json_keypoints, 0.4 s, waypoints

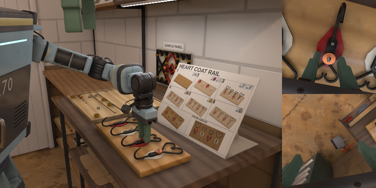R 380 -336 457, 0 0 -100, 0 100 0, 110. L 488 108 44, 0 0 -100, -45 89 0, 34. Base. Camera 454 -714 457, 3 96 -29, 100 -4 -2
{"right": {"points": [379.9, -335.9, 577.3, 380.2, -400.6, 457.1, 380.0, -270.6, 457.5]}, "left": {"points": [488.2, 107.6, 163.5, 476.0, 132.2, 43.6, 500.4, 83.6, 43.5]}, "base": [0.0, 0.0, 0.000]}

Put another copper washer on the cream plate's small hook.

{"right": {"points": [379.4, -335.0, 577.6, 379.4, -400.0, 457.6, 379.4, -270.0, 457.6]}, "left": {"points": [484.3, 113.5, 178.5, 472.3, 138.0, 58.5, 496.5, 89.4, 58.4]}, "base": [0.1, 0.2, 0.000]}
